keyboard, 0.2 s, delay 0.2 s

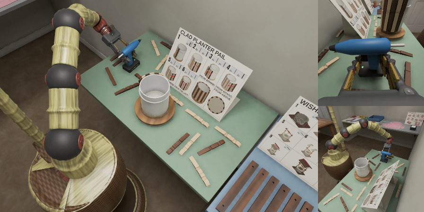R -163 916 942, 69 49 -53, -61 0 -79, 53. Base. Camera 1001, 0 83 55, 100 0 0

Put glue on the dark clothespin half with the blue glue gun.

> a3 r13 s12 e1 j1 x1
